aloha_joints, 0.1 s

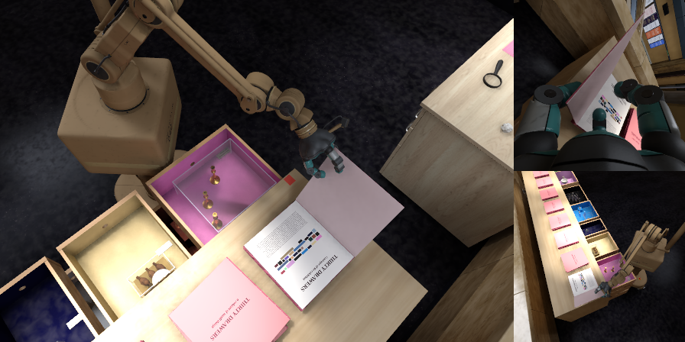R joints 19 40 132 -29 42 103, 715 -307 198, 60 -55 -58, -44 -83 33, 46, tips 0 -33 120, 29 17 120, -29 17 119. Torso joints 226. Camera 500 -816 1151, 0 45 -89, 100 4 2
[0.327, 0.703, 2.301, -0.508, 0.733, 1.800, 0.35, 0.000, -0.033, 0.120, 0.029, 0.017, 0.120, -0.029, 0.017, 0.119, 0.226]

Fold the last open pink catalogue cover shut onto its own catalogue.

[0.376, 0.649, 2.297, -0.448, 0.698, 1.894, 0.35, 0.000, -0.034, 0.119, 0.029, 0.017, 0.120, -0.029, 0.017, 0.119, 0.226]
